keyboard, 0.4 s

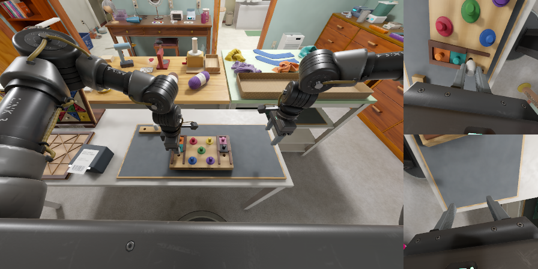R 298 464 346, 0 100 0, 0 0 100, 70. L -111 515 311, 0 100 0, 0 0 -100, 22. Base. Head 1 53. Camera 623, 0 80 60, 100 0 0

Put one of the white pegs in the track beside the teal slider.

L> f14 x8
